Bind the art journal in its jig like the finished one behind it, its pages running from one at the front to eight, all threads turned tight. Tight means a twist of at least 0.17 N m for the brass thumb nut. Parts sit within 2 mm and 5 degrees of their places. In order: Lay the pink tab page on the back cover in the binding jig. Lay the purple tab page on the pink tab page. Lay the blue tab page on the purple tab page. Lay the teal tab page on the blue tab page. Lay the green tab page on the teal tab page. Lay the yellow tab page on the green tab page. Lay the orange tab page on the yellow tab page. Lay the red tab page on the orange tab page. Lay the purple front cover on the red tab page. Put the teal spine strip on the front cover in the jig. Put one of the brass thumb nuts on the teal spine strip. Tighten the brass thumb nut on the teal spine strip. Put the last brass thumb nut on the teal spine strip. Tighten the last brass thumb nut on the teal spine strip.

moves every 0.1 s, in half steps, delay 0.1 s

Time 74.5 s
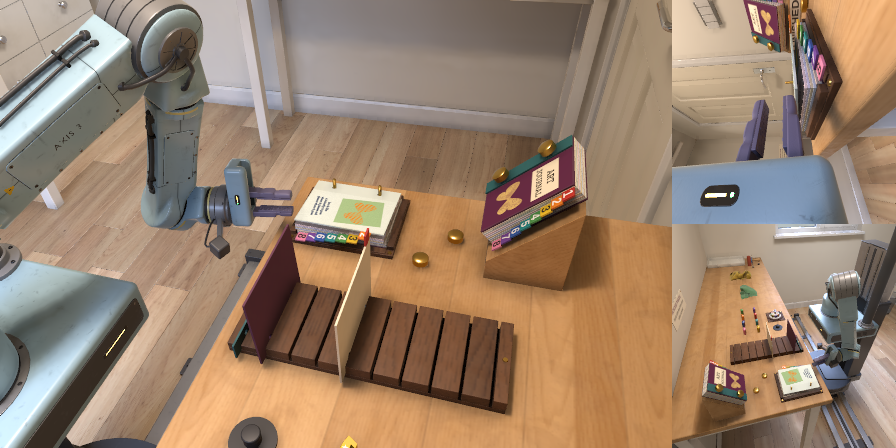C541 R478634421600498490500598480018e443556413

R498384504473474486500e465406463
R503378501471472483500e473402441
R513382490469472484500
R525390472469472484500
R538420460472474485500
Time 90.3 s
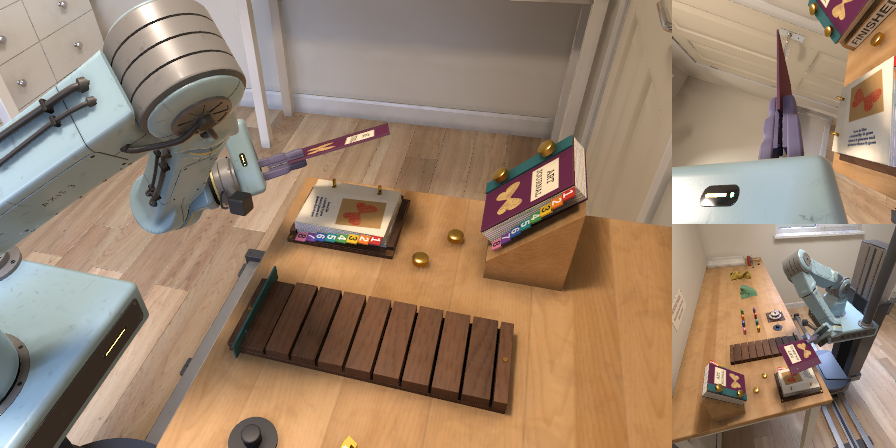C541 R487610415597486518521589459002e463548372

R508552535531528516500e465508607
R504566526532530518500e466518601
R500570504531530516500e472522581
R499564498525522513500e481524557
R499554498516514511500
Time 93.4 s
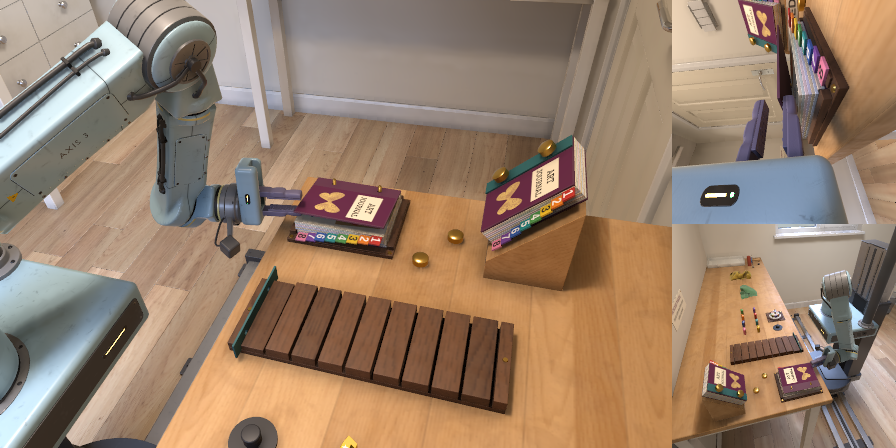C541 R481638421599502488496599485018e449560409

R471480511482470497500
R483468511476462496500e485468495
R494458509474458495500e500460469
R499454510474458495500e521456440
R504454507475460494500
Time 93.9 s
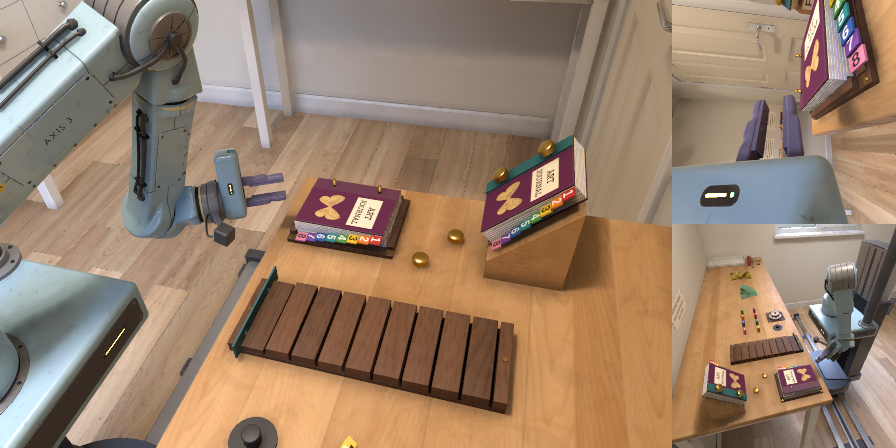C541 R477629424597500523508593464018e448551404

R506458506475460494500
R511466503476460496500
R517472497479462497500e504452434
R518480491478464495500e497458443
R519488481478464495500
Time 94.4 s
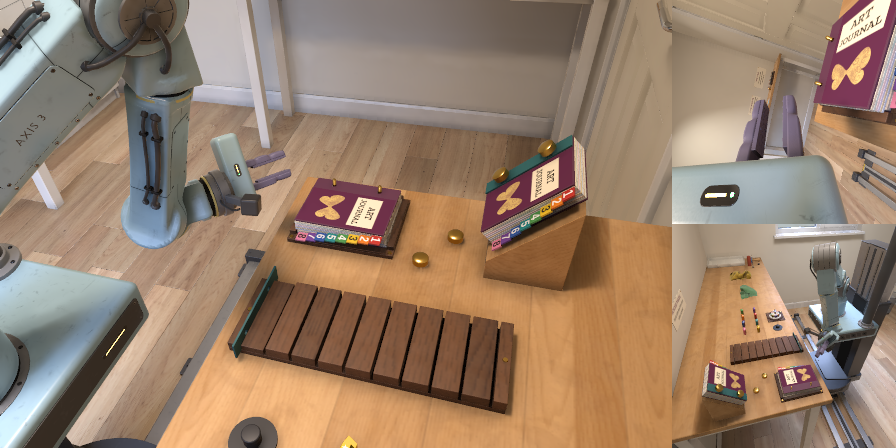C541 R480621424583505555528583451018e450538386

R515492474479464497500
R508496464476462496500
R501500457476460496500
R491500451475458497500
R481498446474458495500
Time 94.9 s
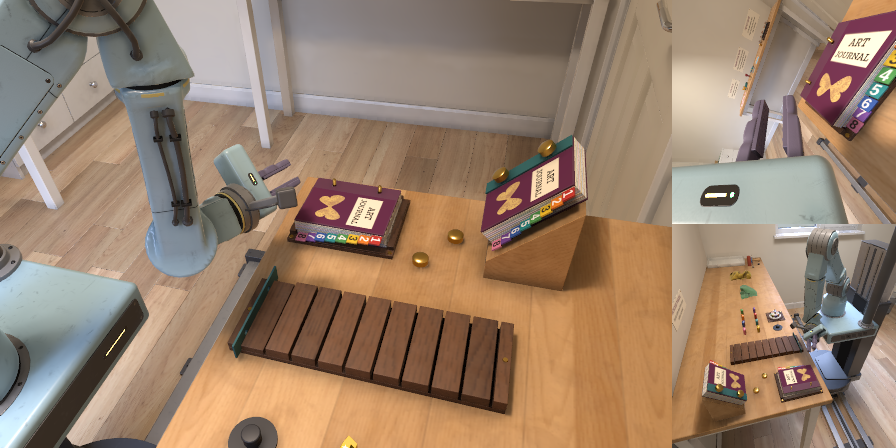C541 R481620413559517579549570448018e447529377

R473498446470460497500
R473502449465464501500
R473504456459468502500
R476506458456472501500
R481506458453474501500
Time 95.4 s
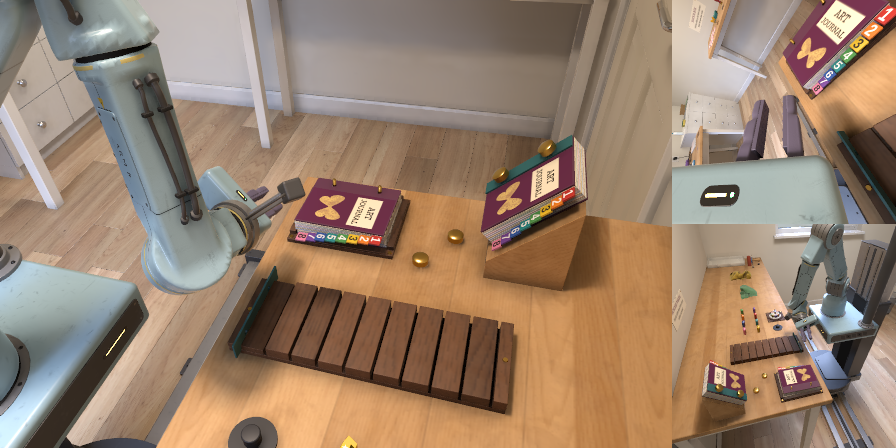C541 R474620399532546583567551446018e437520375

R485508457453474501500e452472521
R488508458454474502500e458480524
R491510459454474502500
R494514459452476502500
R495520461452476502500
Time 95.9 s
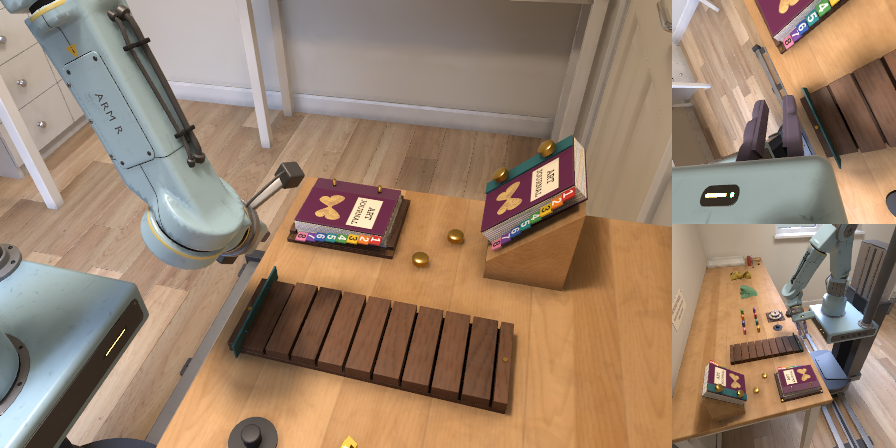C541 R471623386513579560580528446018e426515380

R496526467453474501500
R496534472453474501500e492522559
R496540482454476502500e493532572
R498544489454476502500
R499542494456476501500
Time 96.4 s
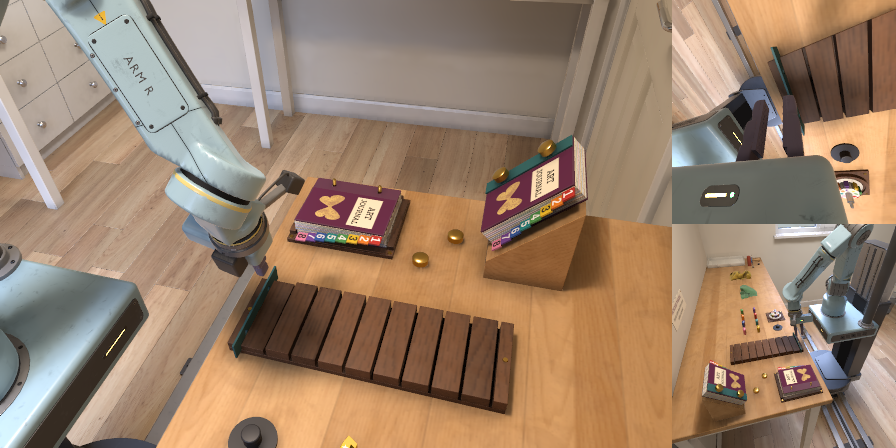C541 R470632379502597523591508459018e423521396

R498538497461478501500
R497538499472484501500
R499538498484492501500
R496530500491496501500
R492518503
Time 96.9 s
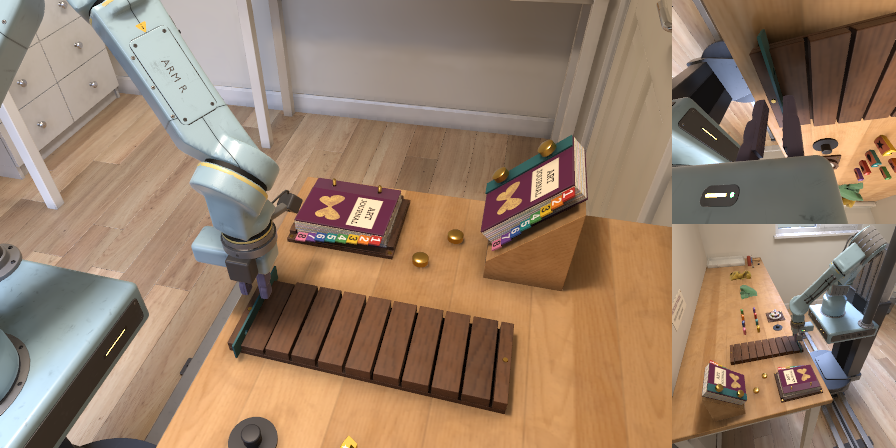C541 R470641378500600500596500470018e423531409

R490510504
hold
R498502501
hold
hold
hold
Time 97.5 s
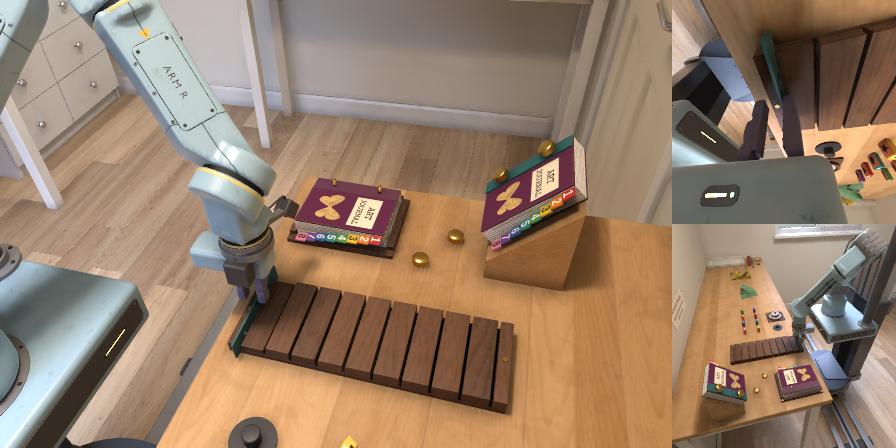C541 R469643378500600500596500470018e423531409

R498500497
R497500492500500500482
hold
hold
hold
hold
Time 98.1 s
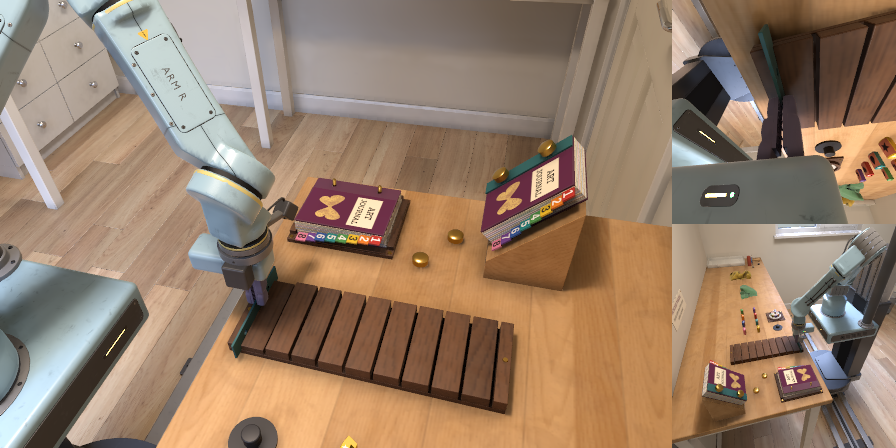C541 R468643377500600500596500470003e424531409

hold
R500498500
R500488500
R500474500503502501500e485486498
R498462501506504501500
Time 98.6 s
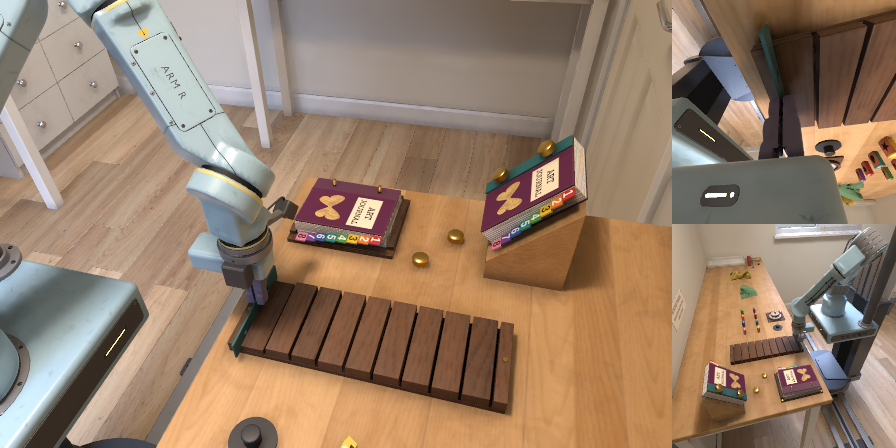C541 R468641377500600500595500470002e422529408

R498456501510510505500
R499452503518518510500
R504452510526526515500
R513456520531530516500
R522464531534532517500
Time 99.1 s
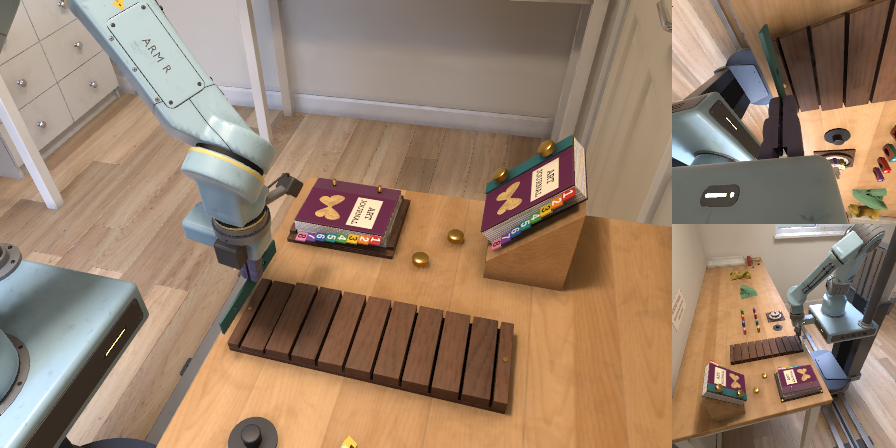C541 R469629379493598517589514456002e422521397

R530472540535532518500
R535482544534532517500
R537492545534532517500
R537496545534532517500e544518475
R537496545534532517500e543518478
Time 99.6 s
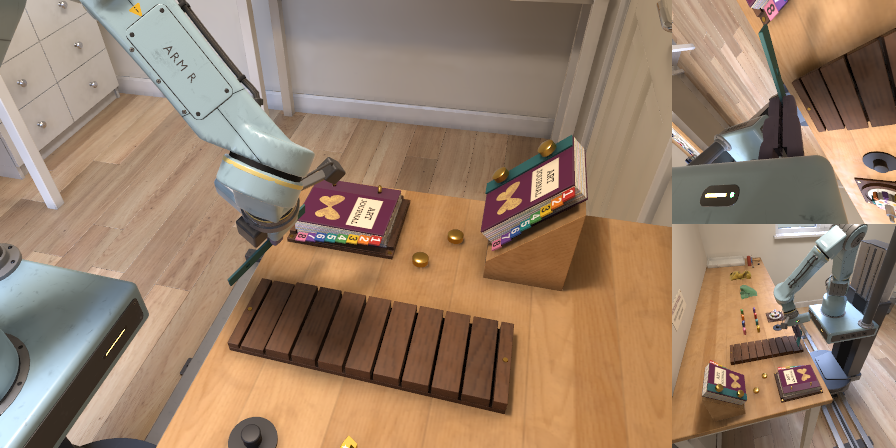C541 R477623390488586550567544440002e432522388

R538496547534534517500e541518475
R540496546534534517500
R540496546534532517500
R539496544534532517500
R541496543534532517500
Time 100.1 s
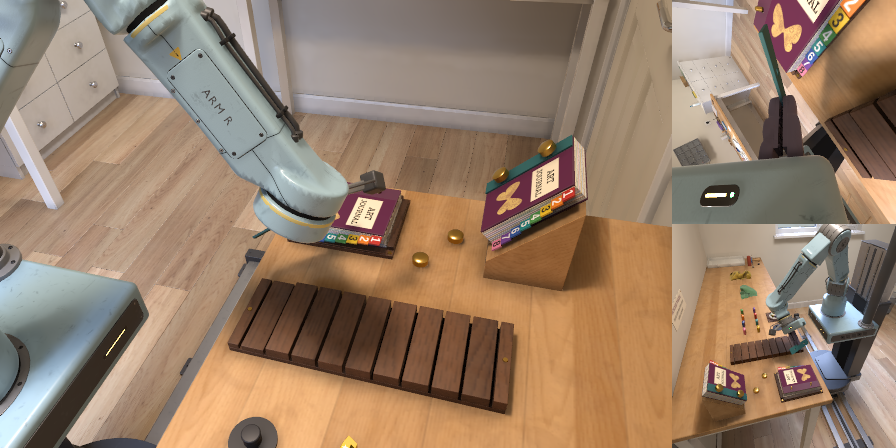C541 R488622403496564576539571442002e442526381

R541498543534534517500
R540502541534534517500
R541506540534534517500
R539514537534534517500
R528526525531532516500
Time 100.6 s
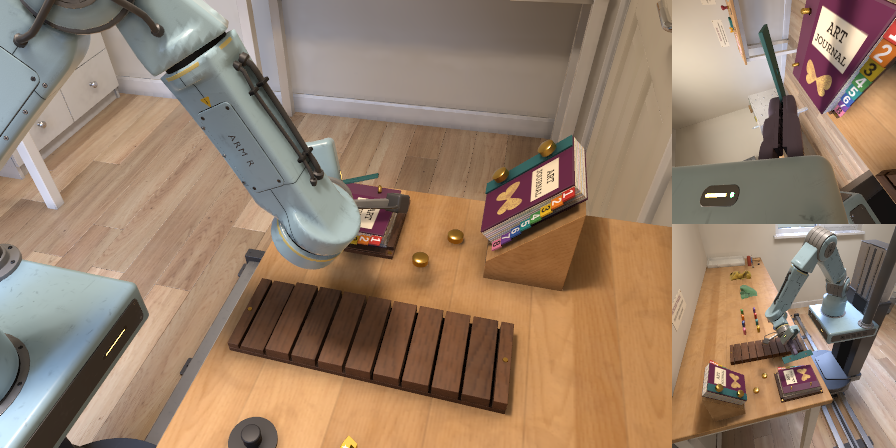C541 R500622414514538591510591461002e452534375

R515538512527528514500e540544489
R508540505524522511500e537544491
R504538502516516507500
R502534499507508503500
R500530500
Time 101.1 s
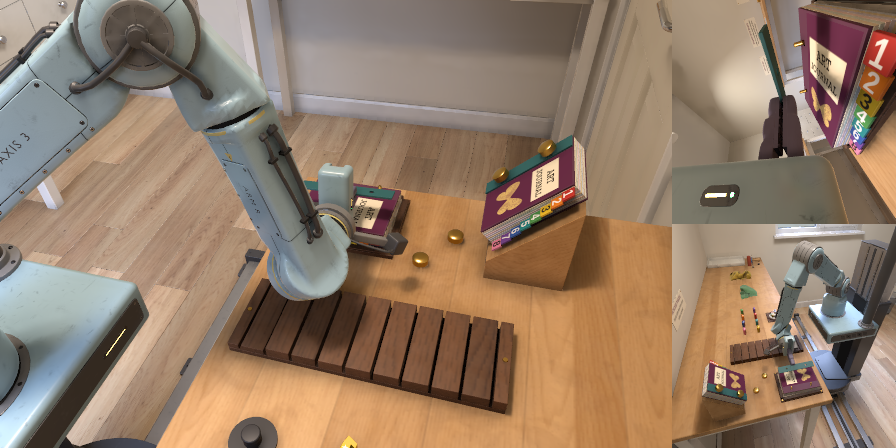C541 R503631417531521593494598480002e460544373

R500518500
hold
hold
hold
B500504500
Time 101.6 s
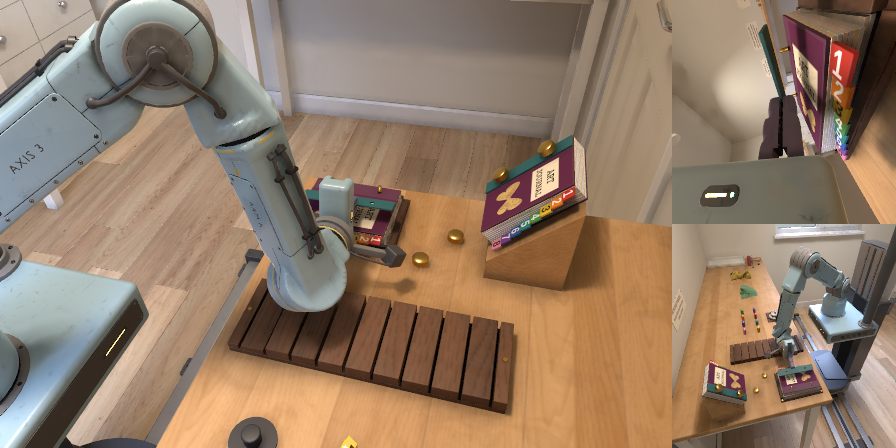C541 R503634417531521593494598480002e462546373

B500516500
B500530500
B500538500
B500534500
B500521500
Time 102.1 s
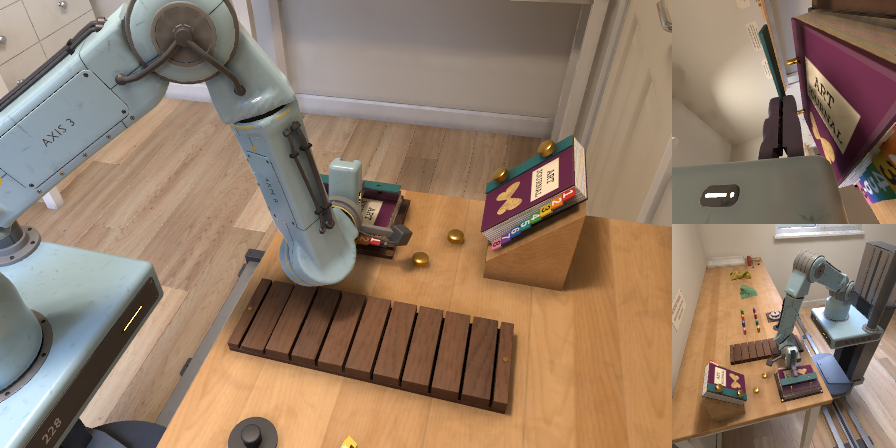C541 R507635431531521593494598480002e466546387

hold
hold
hold
hold
hold
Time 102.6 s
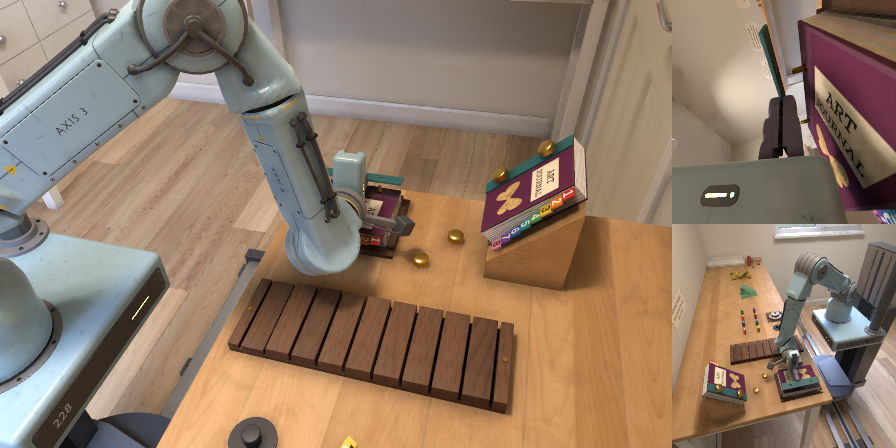C541 R508634432531521593494598480002e466546388

hold
R496508500
R494518501500502500500
R496518500
R500512500498500501500
R500508500487500506500
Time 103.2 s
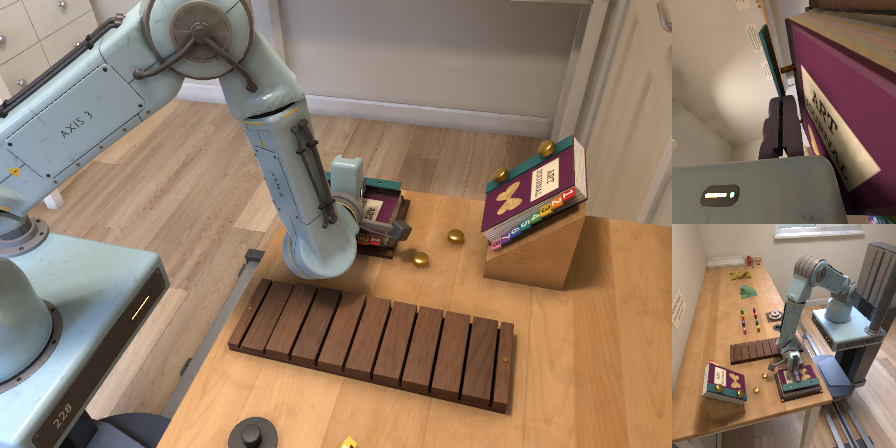C541 R507637432531521593494598480002e468548389

R500506500476500508500
R498502501484500505500
hold
R500502500498500501500
hold
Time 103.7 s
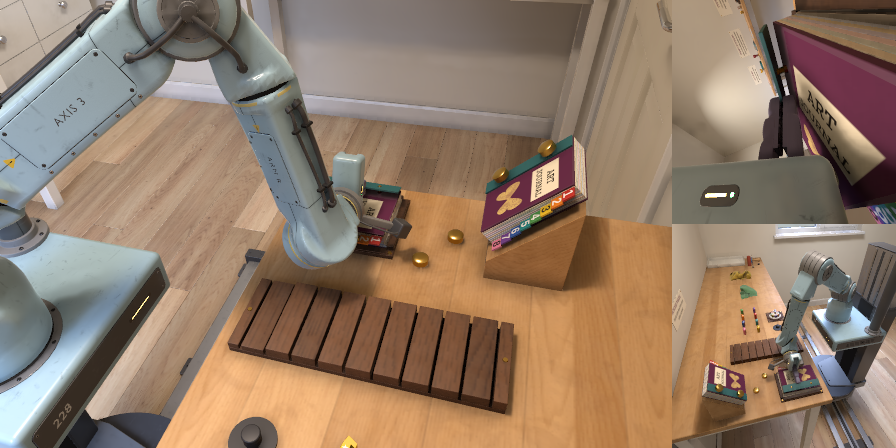C541 R507639432530532590489595469002e464545393

hold
R500500500500500500512
hold
hold
hold
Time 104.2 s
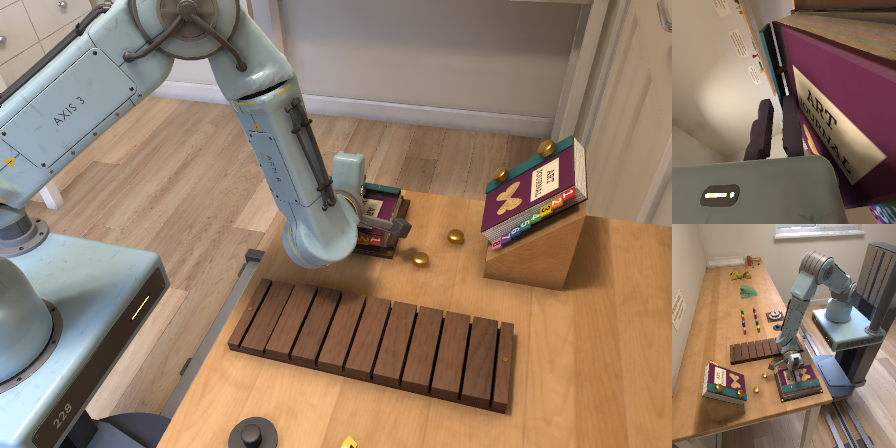C541 R507639432530533589489594469018e464545393

hold
R499500494
R497500488
R496500486
R495498489
R499498494
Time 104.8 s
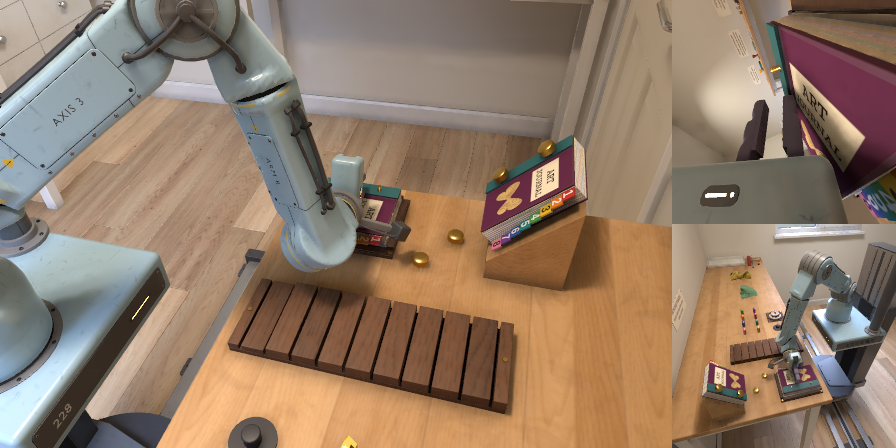C541 R506639430530533589489594469018e464544391

hold
R503500508
R504500514
R503500512
hold
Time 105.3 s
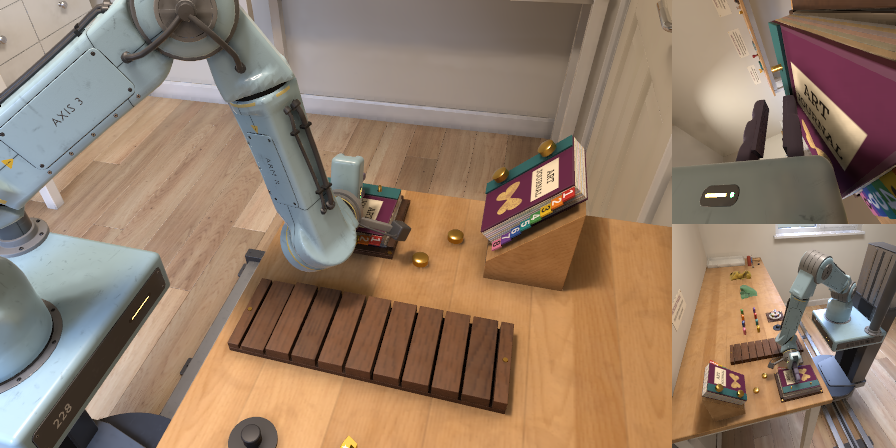C541 R506638432530533589489594469018e464544392

R499494494
R497488488499500498524
R496478490492496491500
R500472496482492483500
R506472494468484471500
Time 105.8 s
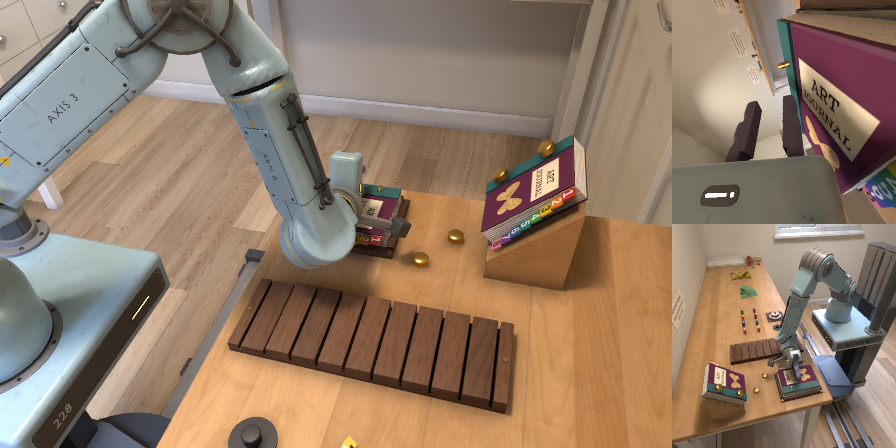C541 R506635430530535589495593465040e460540393

R517474485456474459500e451466549
R524480478449468456500
R530488472448464455500
R534492467449458456500
R534496467449456459500
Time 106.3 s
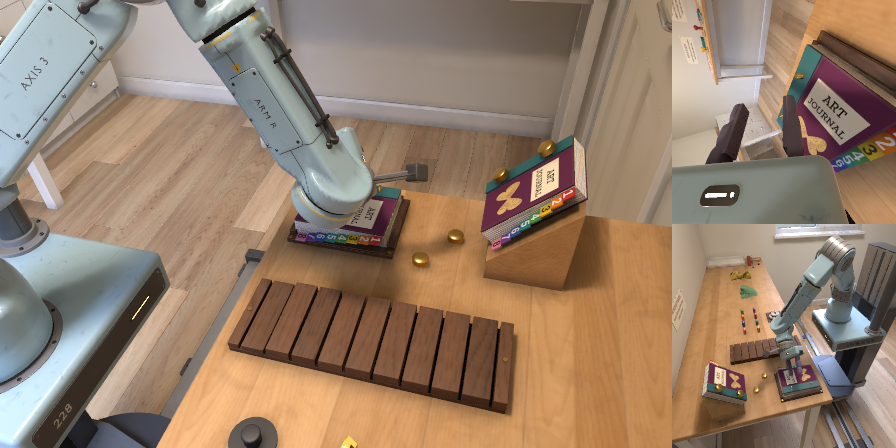C541 R512629424525561575542564435042e451535405

R534500467449452463500
R534502467451448467500e495524541
R534506464453446470500e503532538
R534508467455444474500e507536534
R533512466455440476500
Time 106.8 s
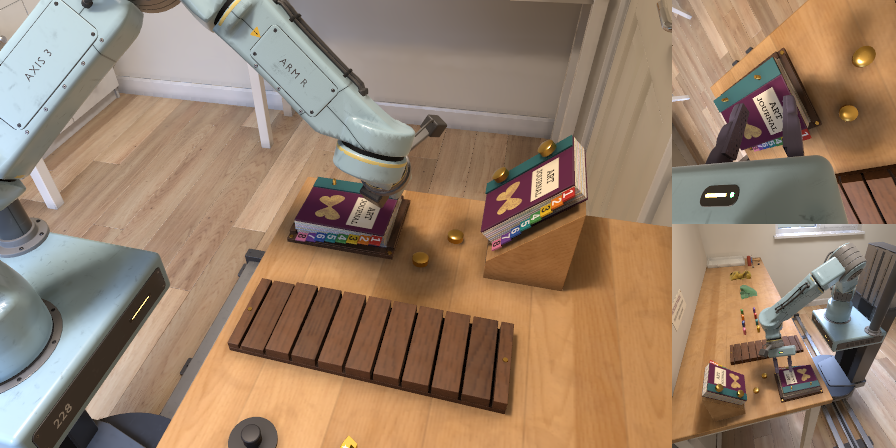C541 R521629415517584552585514450042e450542414

R531516467455438481500
R531518467458436486500
R531520467460436489500
R528526469462434493500
R524530474463434497500
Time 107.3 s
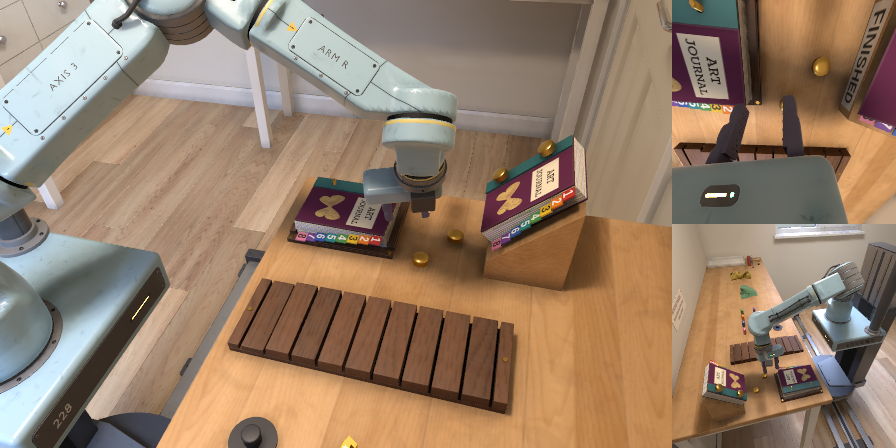C541 R530634405507597522599491509042e456554419

R514534482468440501500e514554519
R504532491474450504500e507548522
R500528496485470502500
R500522500493488500500
R500512500497496499500
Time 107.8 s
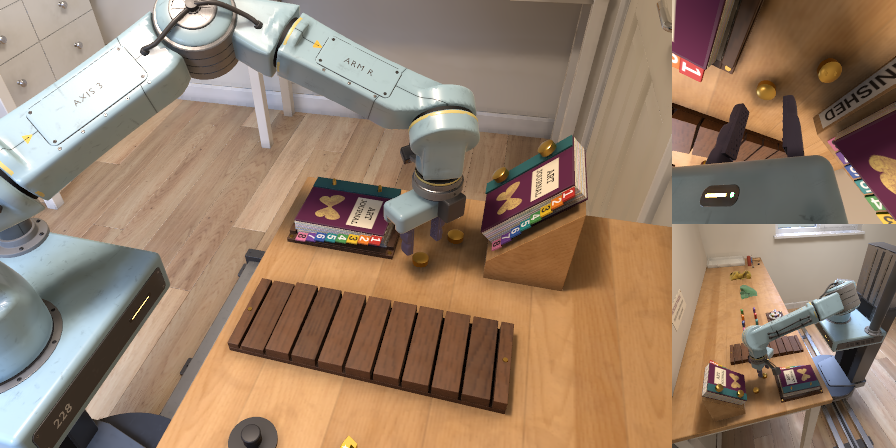C541 R533642402500600501585499553042e458565423

R498504501
hold
R500500500
hold
hold
R497508499
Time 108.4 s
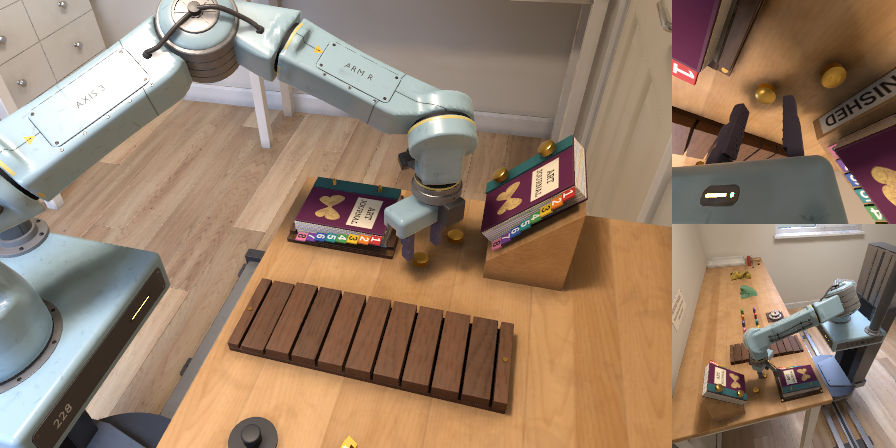C541 R532643402500600500584499554042e458566423

R496516498
R495524496
R494526494
R492520495
R492512495498500501460
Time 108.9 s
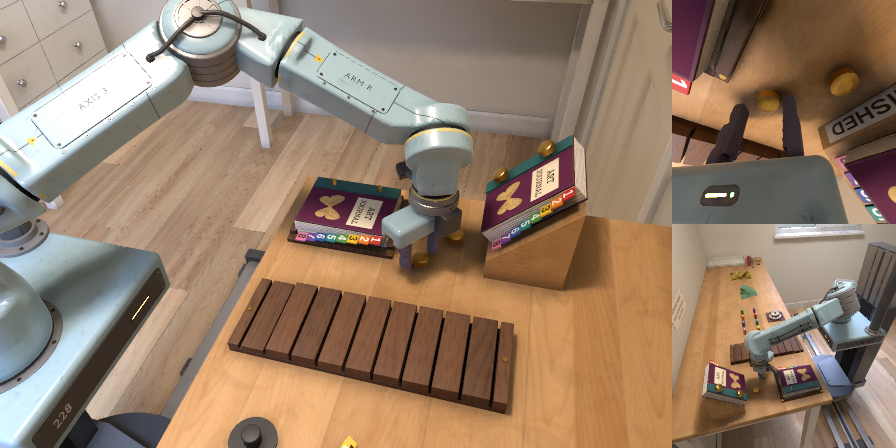C541 R531648400500600500584499554042e458568424

R494506499498500501460
R497502499500500500461
hold
hold
hold
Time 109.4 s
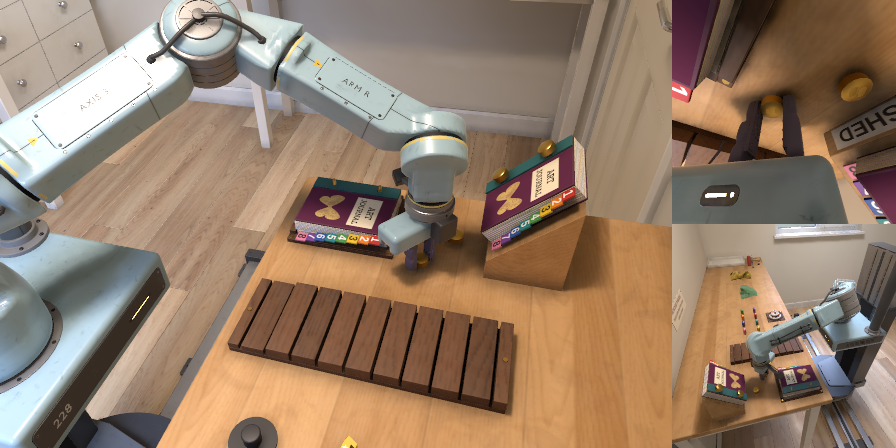C541 R530649400500600500584500554024e458568425

R500496500
R500486500
R502472503500498500500
R502454522500486500500
R502442546500472500500
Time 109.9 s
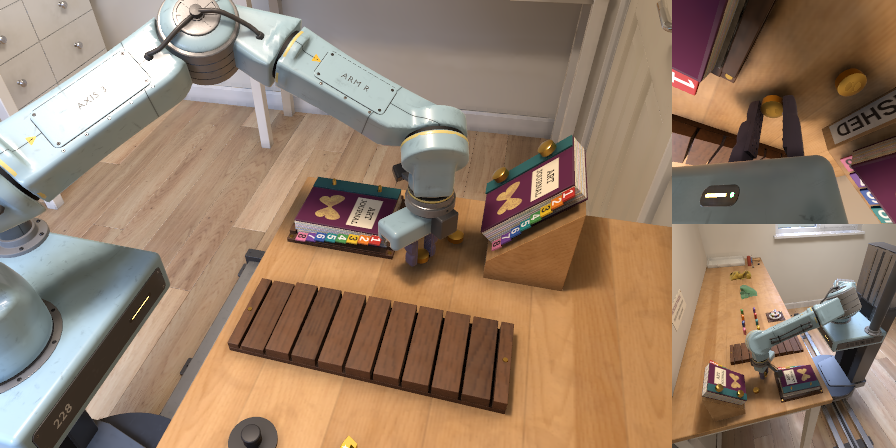C541 R530645401500600500583500555024e457565424

R502440574500462500500
R495444598500456500500
R470454603500454500500e455480537
R447466597500456500500
R436480580500460500500
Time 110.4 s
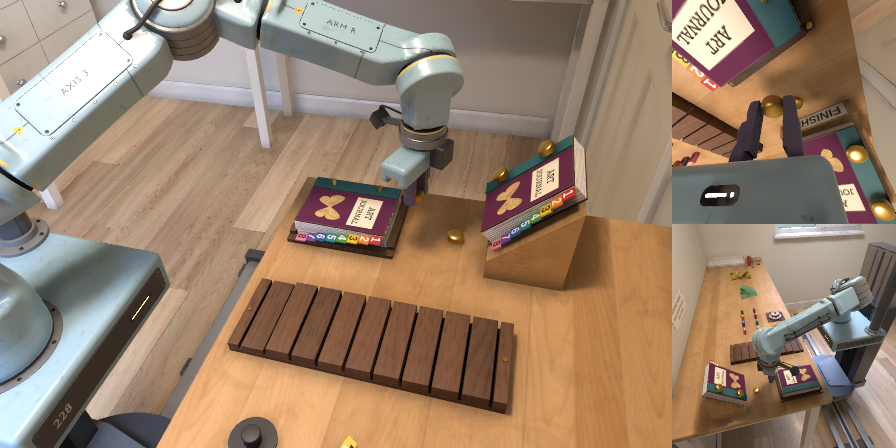C541 R526631424500600500556500583024e446558432

R439494554500466500500
R461510531500478500500
R484520512500490500500
R498518501500496500500
R500506500500498500500
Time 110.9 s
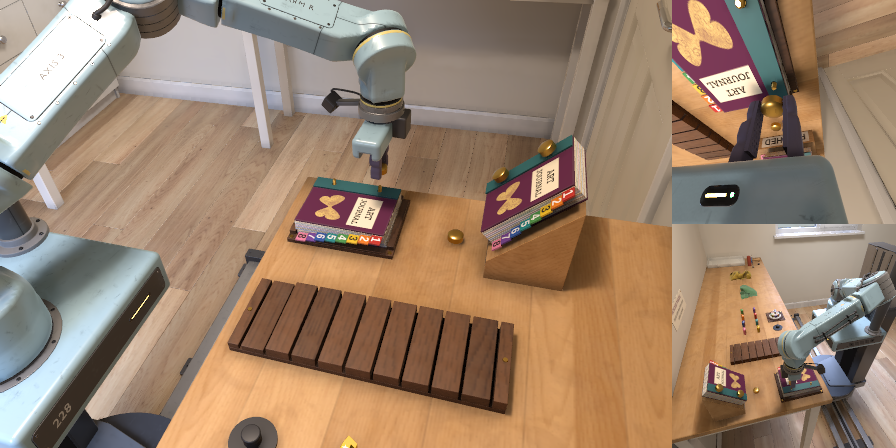C541 R516631435500600500537500593024e438555437

hold
hold
hold
R501512497
R501524497
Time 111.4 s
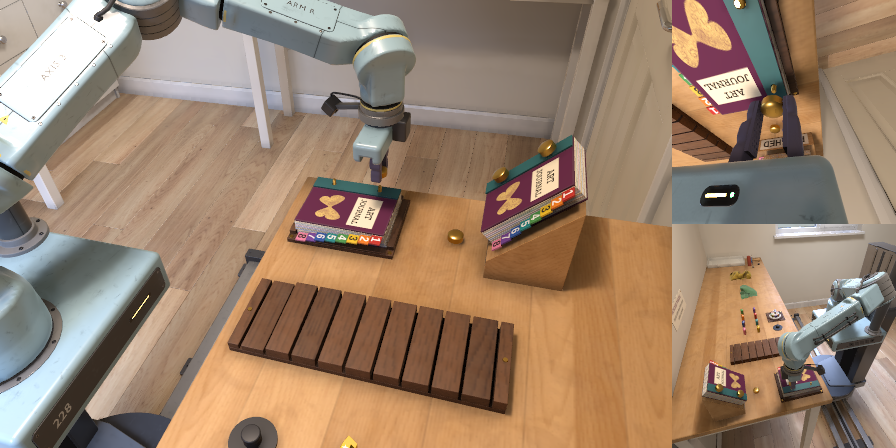C541 R516633434500600500536500593024e438556438

R499524498
R500514500
R500512500
R500512500
R500512500
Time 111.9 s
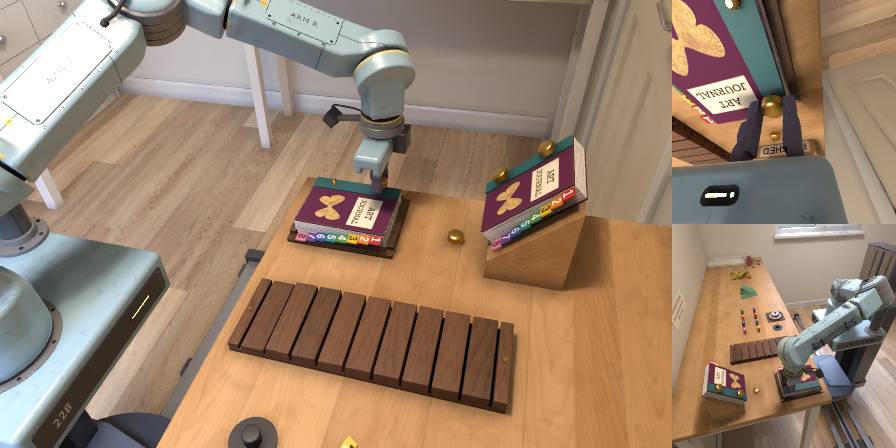C541 R516638434500600500536500593024e439559438

R500510500500504500500
R502506499500524500500
R503504498500550500500
R507504496501572502500e504512502
R507504493501590502500
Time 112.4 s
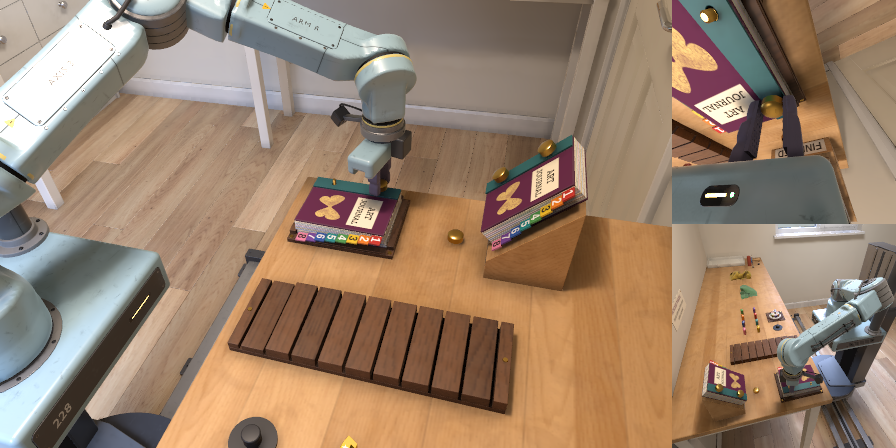C541 R517638434500600500565500576024e440560439

R506504491500598500500
R506504491500600500500
R504504491501602502500
R503504489501604502500e501508502
R500504488500602500500e500510504
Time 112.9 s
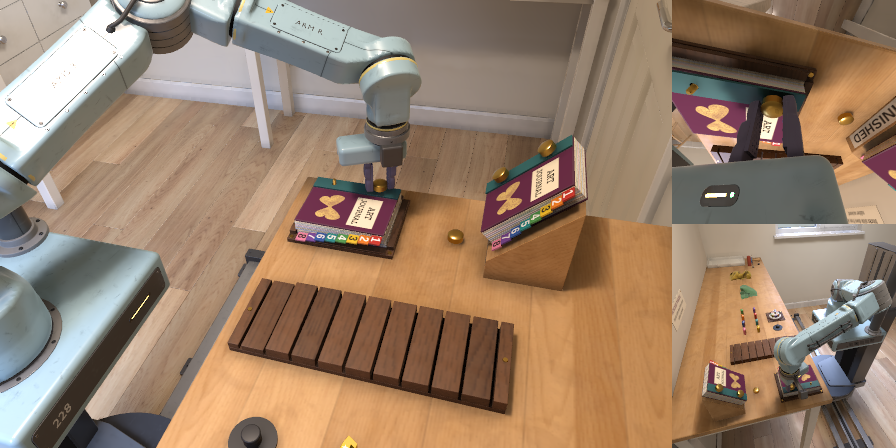C541 R518638431500600500600500492024e441562439

R498504489500602500500e498504504
R496502490501602502500e498502504
R495502492501602502500
R493502493501602502500
R491502494501602502500
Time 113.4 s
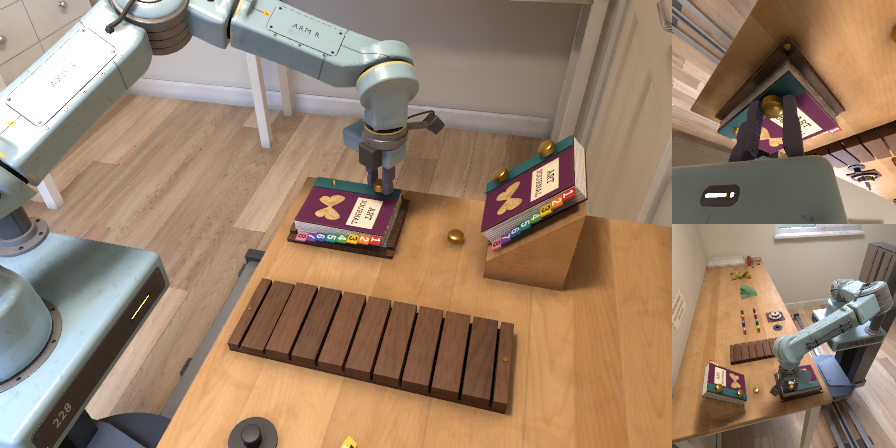C541 R517638429500600500551500414024e439562440

R492502495501604502500
R491502496498602501500e493504507
R490502499500600500500e489504509
R491502501500600500500e491504508
R490502504499598503500e493504507
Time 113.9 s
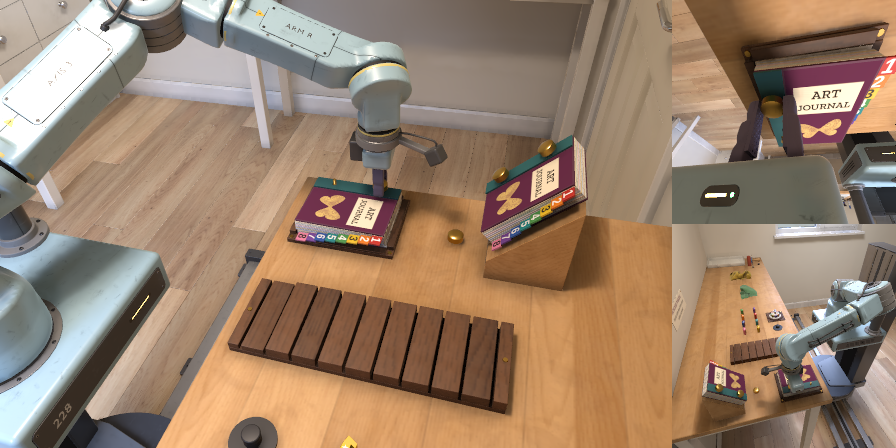C541 R514639429500600500459500409024e437562441

R492502505501598502500e493502507
R492502505500596500500
R494502506498598501500
R495502508499596503500
R496502509501596502500
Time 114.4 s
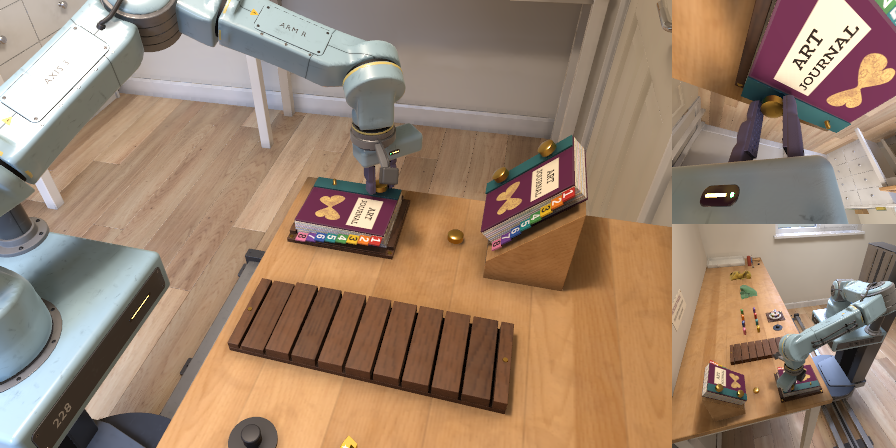C541 R512639431500600500402500479024e435562442

R498502508501592502500e496508505
R501502509499594503500
R503502508499592503500
R503502508499590503500
R504502507501578502500
